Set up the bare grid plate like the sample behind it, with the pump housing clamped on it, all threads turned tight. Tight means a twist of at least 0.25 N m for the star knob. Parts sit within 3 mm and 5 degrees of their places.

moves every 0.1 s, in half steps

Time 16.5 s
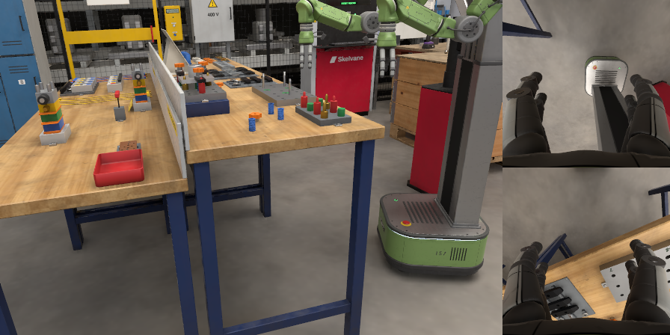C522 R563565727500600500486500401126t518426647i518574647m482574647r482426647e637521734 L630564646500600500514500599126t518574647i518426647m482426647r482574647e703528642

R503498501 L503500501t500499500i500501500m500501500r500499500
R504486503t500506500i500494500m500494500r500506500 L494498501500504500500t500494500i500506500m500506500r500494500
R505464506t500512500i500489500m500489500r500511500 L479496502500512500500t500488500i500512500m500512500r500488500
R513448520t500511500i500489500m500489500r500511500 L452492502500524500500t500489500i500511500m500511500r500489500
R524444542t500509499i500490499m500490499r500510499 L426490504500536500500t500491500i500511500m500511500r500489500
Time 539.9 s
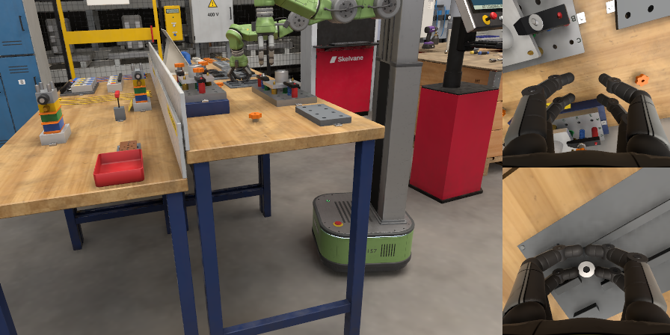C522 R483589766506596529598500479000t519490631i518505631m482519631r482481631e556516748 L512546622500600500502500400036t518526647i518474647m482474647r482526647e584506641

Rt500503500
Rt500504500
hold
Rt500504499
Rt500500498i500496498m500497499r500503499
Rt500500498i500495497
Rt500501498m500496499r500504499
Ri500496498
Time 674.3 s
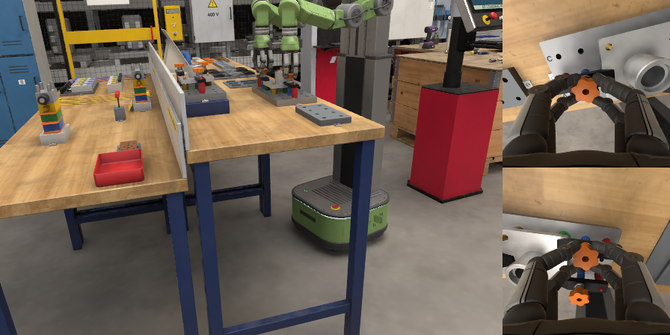C522 R511565693500600500459500591014t519485645i518515645m482512644r482485645e553513757 L536565648500600500499500600015t520516645i518485645m482482645r482515645e602512689

R501496502498574501500 L502494504498574501500
R501496502500608500500 L502494504500608500500
R501496502500620500500i501465480 L501494502500620500500
R499496503500624500500 L501494502500622500500
R499496503500624500500 L502494504500622500500
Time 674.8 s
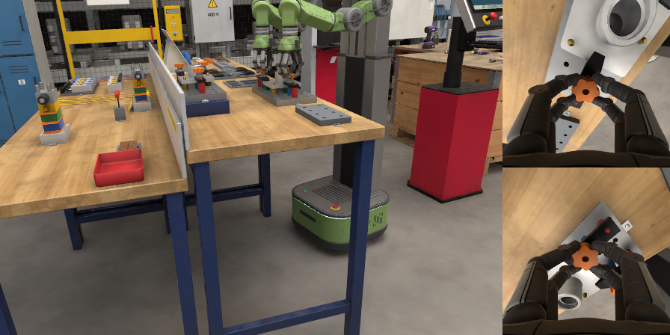C522 R511565693501600500555500584014t520485645i518515645m482512644r482485645e553517756 L537565648500600500584500555015t520516645i518485645m482482645r482515645e602516688

R499496503500622500500 L501494502500622500500
R500496504501622502500i501465480m501470482r501534480 L501494502498622501500
R500496504501620502500i501465480r501534480 L500494504498620501500
R498496505500622500500t498522489m501470483r501534481 L499494503499620498500
R498496505500622500500m501470483r501534481 L499494503499620498500
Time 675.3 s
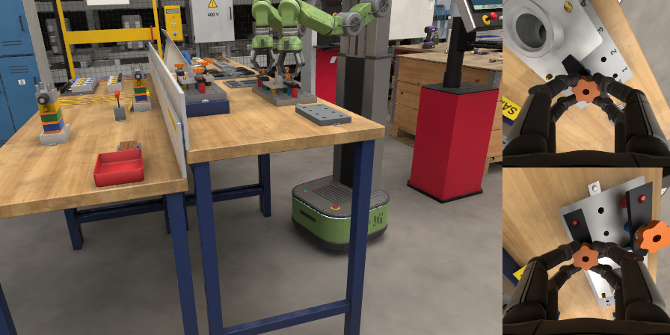C522 R511565692500600500599500487015t519485645i518515645m482512644r482485645e552522755 L537565648500600500586500449015t520516645i518485645m482482645r482515645e601521688

R499496507500620500500 L500494504498620501500
R501496506500620500500 L500494504498620501500
R501496506500622500500i501466481m501470483r501534481e497506495 L500494504500620500500t498474486i501537477m501541475r501462477e494508496
R501496506500622500500e499498498 L500494504500622500500i501537477m501541475r501463477e494502496
R501496506500622500500i501466481m501470483r501533481e499496498 L500494504498622501500i501537477m501541475r501463477e496498497
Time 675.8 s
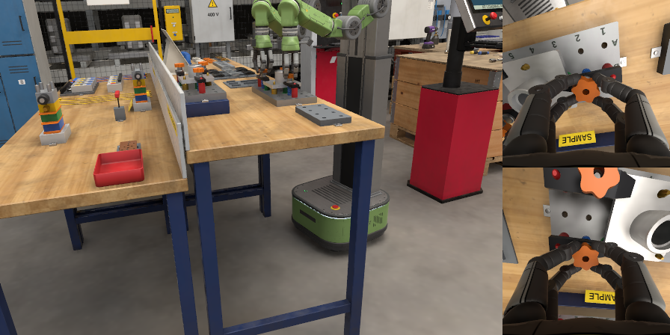C522 R511565692500600500532500405015t519485645i518516645m482513644r482485645e552526754 L537565648500600500491500400015t520516645i518485645m482482645r482515645e600524687

R502496508500604500500 L500494504498604501500i501537477m501541475r501463477
R504496507500576500500 L500494504498574501500i501537477m501541475r501463477
R503496505500554500500t499521489i501466481m501470483r501532482e495500496 L500494504500554500500i501537477m501541475r501463477
R503496505500546500500e497490499 L501494506500546500500i501537477m501541475r501463477e497492499
R503496505500546500500i501467481m501470483r501532482 L501494506498544501500i502537477m502541475r502463477
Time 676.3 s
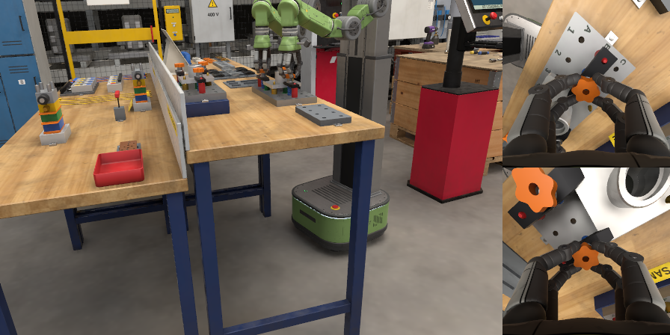C522 R511565692500600500471500404015t519485645i518516645m482513644r482485645e552526754 L537565648500600500435500424015t520516645i518485645m482482645r482515645e600524687

R503496505499546498500 L500494504498544501500i502537477m502540475r502462477
R504496507499546498500i501467481m501470483r501532481 L501494506500546500500i502537476m502540475r502462476
R503496505500546500500i501466481m501470483r501532482 L501494506500544500500i502538476m502540475r502462476
R503496505502546499500i501466481m501470483r501532482 L501494506500544500500i502537476m502540475r502462476
R503496505500546500500i501466481m501470483r501532482 L501494506498546501500i502538476m502540475r502462476
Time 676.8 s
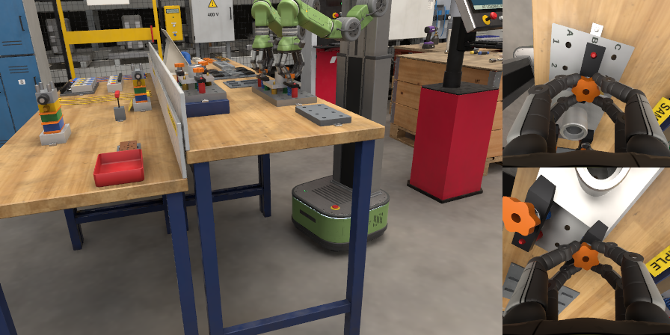C522 R511565692500600500436500423015t519485645i518515645m482513644r482485645e552527754 L537565648500600500410500456016t520516645i518485645m482482645r482515645e600525687

R503496505499542498500i501466481m501470482r501532481 L501494506498540501500t498474486i502538476m502540475r502462476
R503498505500498500500i501467481m501470482r501533481 L502496504500498500500i502538476m502540475r502462476
Ri501466481m501470482r501532481 Li502538476m502540475r502462476
Ri501466481m501470483r501533481 Li502537476m502540475r502462476
Ri501466481m501470483r501533481 Li502537477m502540475r502462476
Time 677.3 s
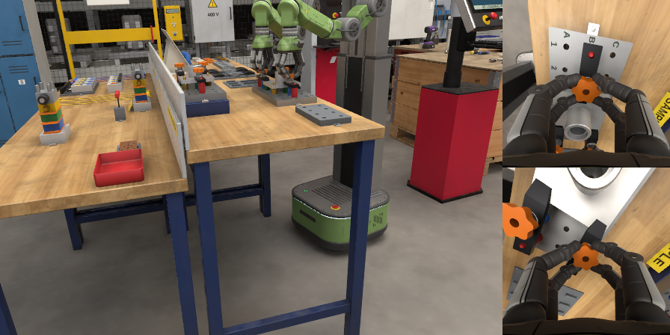C522 R511565692499600500434500425014t520485645i518515645m482512644r482485645e551527754 L537565648500600500409500459015t519516645i518485645m482482645r482515645e600526687

Ri501466481m501470483r501533481 Li502537477m502540475r502462476
Rt498522489i501465479m501469482r501534480 Li502537477m502540475r502462476
R502498504500508500500t498525486i501461475m501465477r501538475 L501496506500506500500i502537477m502540475r502462476
R502498504500518500500t498526486i501460474m501464477r501539475 L503496505500518500500i502537477m502540475r502462476
R503496505500524500500i501461475m501464477r501539475e498494501 L502496504500524500500i502537477m502540475r502462476e500492500
R503496505500526500500i501461475m501464477r501538475 L502496504500526500500i502537477m502540475r502462476
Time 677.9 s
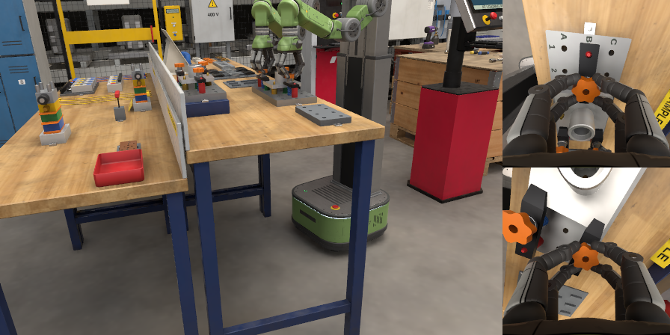C522 R511565693499600500427500432014t519485645i518515645m482513644r482486645e552527754 L537565648500600500405500468016t519516645i518485645m482482645r482515645e600525687

R502498504500522500500i502461475m502464477r502538476 L503496505498520501500i502538476m502540475r502462476
Ri502461475m502464477r502538476 Li502538476m502540475r502462476
Ri502461475m502464477r502538476 L502496504500504500500i502538476m502539475r502461475
Ri502461475m502464477r502538476 Li502538476m502539476r502461475
Ri502461475m502464477r502538476 L502496504500504500500i502538476m502539475r502461475
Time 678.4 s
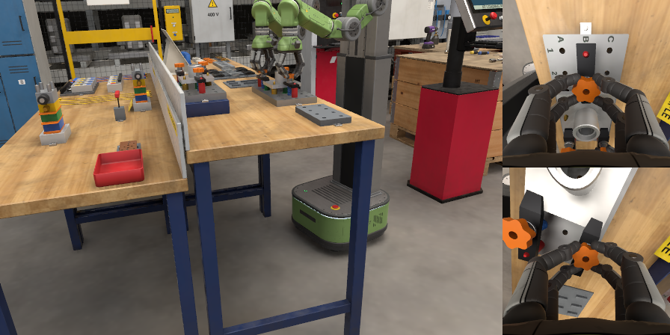C522 R511565693499600500423500437014t519485645i518515645m482513644r482486645e551527754 L537565648500600500403499475016t519516645i518485645m482483645r482516645e600525687

Ri502461475m502464477r502538476 L502496504500512500500i502538476m502539475r502461475
Ri502461475m502464476r502538475 L502496504500522500500i503538476m503539475r502461475
Ri502461475m502464476r502538475 L502496504500522500500i503538476m503539475r503461475
Ri502461475m502464476r502538475 Lt498474486i503538476m503539476r503461475
Ri502461475m502464477r502538476 Li503538476m503539476r503461475
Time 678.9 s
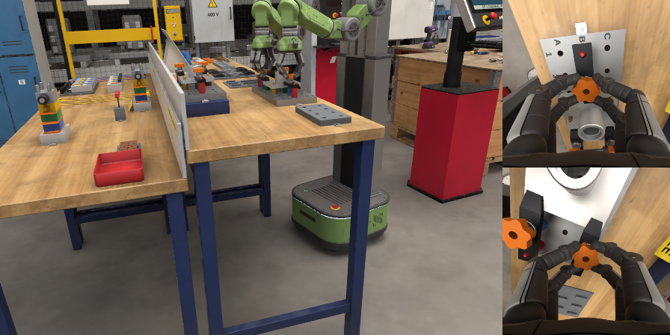C522 R511565693499600500423500437014t519485645i518515645m482513644r482486645e551527754 L537565648500600500401500486016t519516645i518484645m482483645r482516645e600525687

Ri502461475m502464477r502538476 Li503538476m503539476r503461475
Ri502461475m502464476r502538475 Li503538476m503539476r503461475
Ri502461475m502464476r502538475 L502496504500510500500i503538476m503539476r503461475
Ri502461475m502464476r502538475 L502496504500518500500i503538476m503539476r503461475
Ri502461475m502464476r502538475 L502496504500522500500i503538476m503539476r503461475
Ri502461475m502464476r502538475 L502496504500522500500i503538476m503538476r503461475
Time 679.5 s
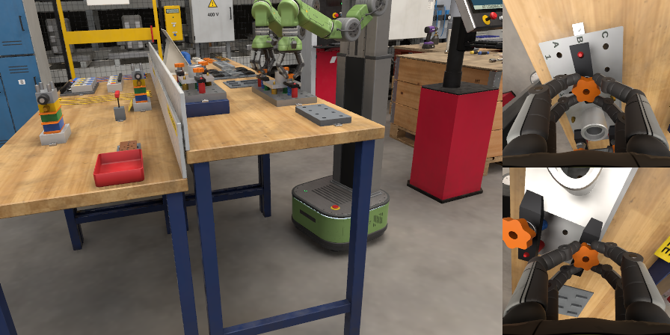C522 R511565693499600500423500437014t519485645i518515645m482513644r482486645e551527754 L537565648500600500400500494016t519516645i518484645m482484645r482516645e600526687

Ri502461475m502464476r502538475 L502496504500516500500i503538476m503538476r503461475
Ri502461475m502464476r502538475 Li503538476m503538476r503461475
Ri502461475m502464476r502538475 L502496504498506501500i503538476m503538476r503461475
Ri502461475m502464476r502538475 Li503538476m503538476r503461475
Ri502461475m502464476r502538475 Li503538476m503538476r503461475
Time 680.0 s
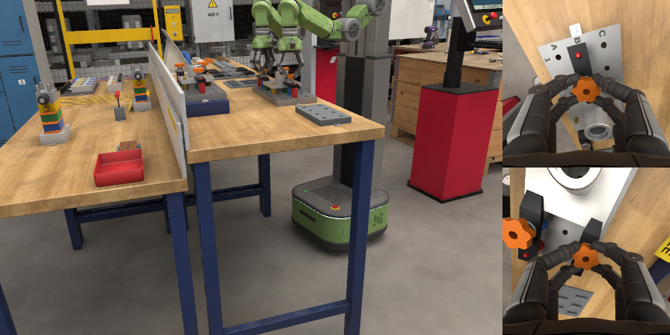C522 R511565693499600500423500437014t519485645i518515645m482513644r482486645e551527754 L537565648499600499400499499016t519516645i518484645m482484645r482516645e600526687

Rt499524487i502464478m502466479r502535478 Lt498477488i503535479m503535479r502464478
R502496504500500500500t499511496i501482493m501483493r501517493 L502496504500498500500t499489496i502518493m502517493r502482493
R502496504500490500500t500499500i500500501m500499500r500501500 L502496504500488500500t500501500i500501500m500500501r500499500
R502498504500490500500i500501500m500501500r500499500 L502496504500490500500i500499500m500499500r500501500
Rt500499499i500501499m500501499 L502498504500496500500t500501500i500499500m500499500r500501500
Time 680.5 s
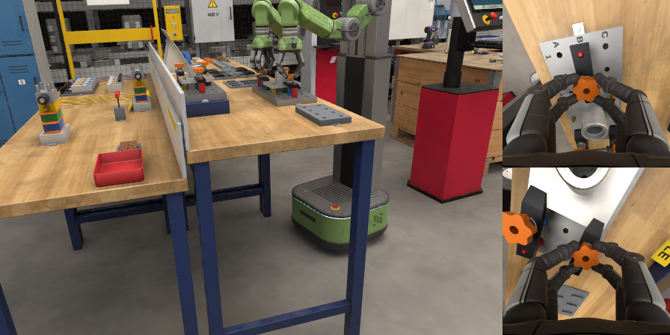C522 R511565693499600500427500431019t519483645i518518646m482515645r482484646e551527754 L537565648499600500400499492021t520519646i518482646m482481646r482518646e600526687

Rt500498499i500501499m500501499r500499499 Lt500501499i500499499m500499499r500501499
Rt499496500i500502500m500503500r500497500 Lt500503499i500497499m500498499r500503499
Rt499491501i500508500m500510501r500490500 Lt499506500i500493500m500494500r500507500
Rt499490502i500510501m500513502r500488501 Lt499507501i500491501m500493500r500507501
Rt499494501i500511501m500512502r500488501 Lt499504502i500494502m500495501
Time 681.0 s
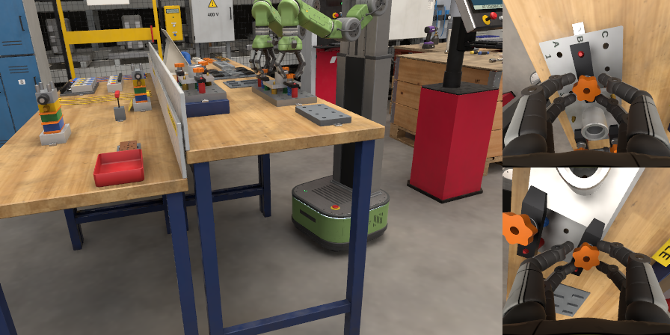C522 R511565693499600500427500432036t518473646i518525646m482525646r482475646e551527754 L537565648499600500400499492035t519526646i518475646m482475646r482525646e600526687

Rt500499500i500506501m500505501r500495501 Lr500502501
Ri500501501m500500501r500500501 Li500500501
Rt500501500i500498500m500498500
Rr500502500
L501500502
Ri500499500
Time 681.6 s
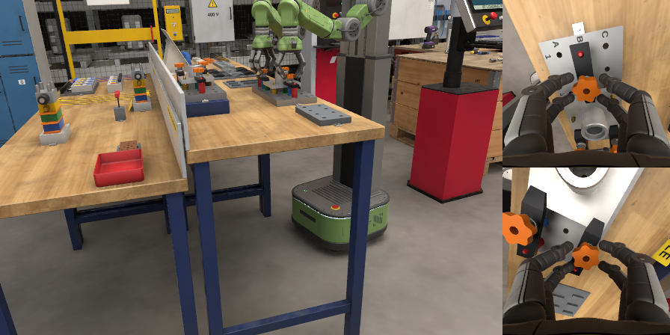C522 R511565693499600500426500432038t518474646i518527646m482527646r482473647e551527754 L537565648499600500400499492037t519526647i518474647m482473646r482526646e600526687

hold
hold
R501476502 L501480502
R500452504t500496500i500504500m500503500r500497500 L503458501t500503500i500497500m500498500r500503500
R498430510t500493500i500507500m500506500r500494500 L505436497t500507500i500493500m500494500r500507500
R496422518 L509422491m500494500
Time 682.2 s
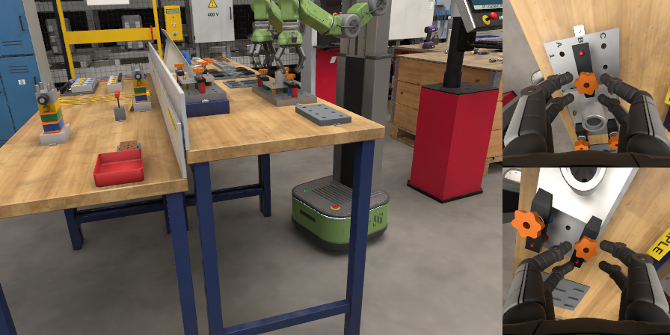C522 R510556693499600500427500432044t518470646i518530646m482529646r482471647e551521753 L537557648499600500400499492042t519529647i518471647m482471646r482529646e599521687

R482430536 L517418476
R470448556 L524426463
R459470573 L521444467
R453488580 L516462478
R461498569 L509480491
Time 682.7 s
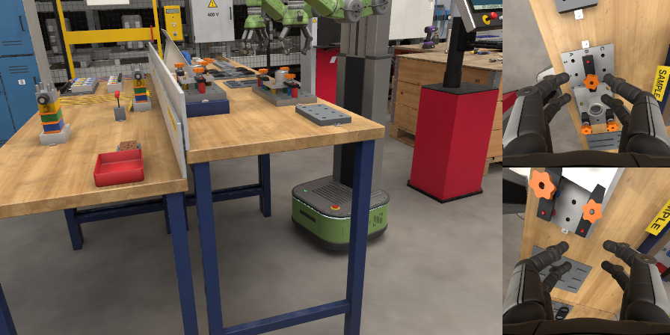C522 R502545708500600500426500432051t518467646i518533646m482533646r482467646e550511762 L542541640499600500400499492050t519533647i518467647m482467646r482533646e599506684

R474500549500500500500 Le500484500
R488500524
R497500508
hold
hold
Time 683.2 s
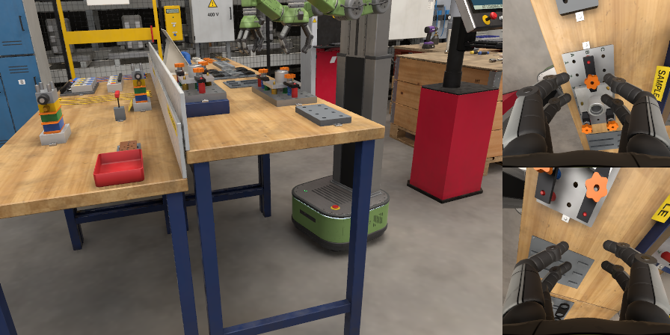C522 R498545715500600500426500432051t518467646i518533646m482533646r482467646e550511765 L542540640499600500400499492050t519533647i518467647m482467646r482533646e600504684

hold
L501498502
hold
hold
hold
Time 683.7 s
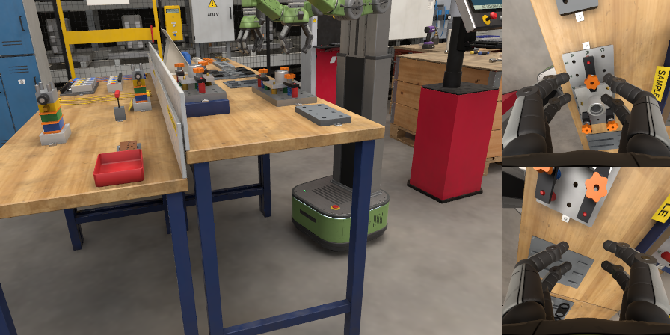C522 R498545714500600500426500432051t518467646i518533646m482533646r482467646e550510764 L542540640499600500400499492050t519533647i518467647m482467646r482533646e600504684

hold
hold
hold
hold
hold
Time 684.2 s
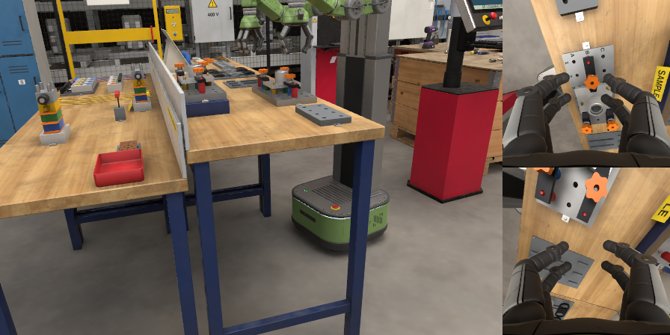C522 R498545714500600500426500432051t518467646i518533646m482533646r482467646e550510764 L542540640499600500400499492050t519533647i518467647m482467646r482533646e600504684

done
